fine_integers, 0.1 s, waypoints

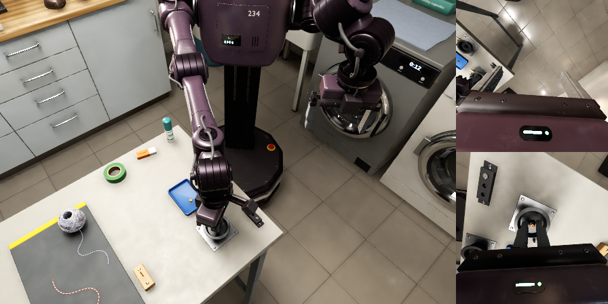R 713 -13 39, 6 2 -100, 96 -27 5, 14. L 546 242 256, 0 0 -100, 0 100 0, 110. Camera 1044 45 763, -61 -6 -79, -10 99 0
71323,-1331,3924,24914,18805,946,1409,54586,24171,25594,1,-31400,10,11000

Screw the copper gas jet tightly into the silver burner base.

71294,-1311,3960,17429,25642,820,1409,54589,24169,25584,-3,-31417,-13,11000
